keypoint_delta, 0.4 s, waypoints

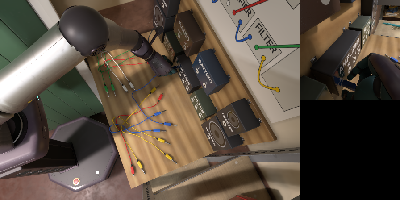R 136 775 409, 57 77 30, 47 0 -88, 11, tips 14 29 124, 15 67 126, 7 44 67, -10 41 59, -22 41 54. Base. Camera 892, 4 95 30, 100 -4 0

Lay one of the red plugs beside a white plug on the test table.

R492492496503500497499500505t500499500i500499500m500500506r500499506l501498505 B500500500
